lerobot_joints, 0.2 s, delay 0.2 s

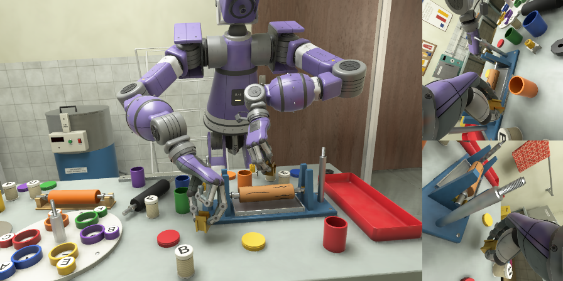R joints 78 38 -64 74 71 -41 -50, 641 -169 858, 40 -16 -90, 37 93 0, 18, tips 16 31 124, 24 64 125, 7 64 125, -10 43 56. L joints 93 25 -101 121 21 -91 62, 437 23 886, 22 38 -90, -86 51 1, 18, tips 15 -30 124, 24 -63 126, 6 -63 125, -10 -43 56. Torso joints 455. Base. Camera 1190 -167 1190, -96 4 -28, 6 100 -5
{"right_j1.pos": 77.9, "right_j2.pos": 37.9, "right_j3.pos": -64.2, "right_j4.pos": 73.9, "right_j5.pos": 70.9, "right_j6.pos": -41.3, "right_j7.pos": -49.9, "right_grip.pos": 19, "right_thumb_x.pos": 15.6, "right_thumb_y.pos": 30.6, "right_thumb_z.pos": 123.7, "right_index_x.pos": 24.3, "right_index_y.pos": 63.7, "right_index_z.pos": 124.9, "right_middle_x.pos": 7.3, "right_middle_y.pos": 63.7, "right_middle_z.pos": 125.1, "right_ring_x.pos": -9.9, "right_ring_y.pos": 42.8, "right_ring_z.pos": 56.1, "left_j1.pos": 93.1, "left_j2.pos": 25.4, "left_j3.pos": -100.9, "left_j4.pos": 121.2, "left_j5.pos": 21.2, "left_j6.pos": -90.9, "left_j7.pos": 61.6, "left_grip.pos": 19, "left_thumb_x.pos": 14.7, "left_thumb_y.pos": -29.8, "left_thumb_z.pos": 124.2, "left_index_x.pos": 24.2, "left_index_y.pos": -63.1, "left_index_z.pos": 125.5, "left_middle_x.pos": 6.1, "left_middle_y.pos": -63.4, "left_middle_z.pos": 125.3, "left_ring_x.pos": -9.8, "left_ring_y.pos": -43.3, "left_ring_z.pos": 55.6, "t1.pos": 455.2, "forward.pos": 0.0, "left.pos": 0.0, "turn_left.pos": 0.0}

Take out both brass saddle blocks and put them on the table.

{"right_j1.pos": 76.9, "right_j2.pos": 35.8, "right_j3.pos": -65.7, "right_j4.pos": 68.9, "right_j5.pos": 72.4, "right_j6.pos": -37.8, "right_j7.pos": -53.3, "right_grip.pos": 3, "right_thumb_x.pos": 18.6, "right_thumb_y.pos": 58.6, "right_thumb_z.pos": 112.7, "right_index_x.pos": 22.0, "right_index_y.pos": 50.3, "right_index_z.pos": 120.1, "right_middle_x.pos": 5.9, "right_middle_y.pos": 49.6, "right_middle_z.pos": 119.1, "right_ring_x.pos": -9.9, "right_ring_y.pos": 42.7, "right_ring_z.pos": 55.9, "left_j1.pos": 87.3, "left_j2.pos": 19.9, "left_j3.pos": -103.6, "left_j4.pos": 112.9, "left_j5.pos": 17.0, "left_j6.pos": -94.4, "left_j7.pos": 69.6, "left_grip.pos": 4, "left_thumb_x.pos": 16.7, "left_thumb_y.pos": -51.8, "left_thumb_z.pos": 116.2, "left_index_x.pos": 22.1, "left_index_y.pos": -50.7, "left_index_z.pos": 121.4, "left_middle_x.pos": 5.5, "left_middle_y.pos": -51.8, "left_middle_z.pos": 120.2, "left_ring_x.pos": -9.8, "left_ring_y.pos": -42.6, "left_ring_z.pos": 56.0, "t1.pos": 455.4, "forward.pos": -0.1, "left.pos": -0.1, "turn_left.pos": 0.0}
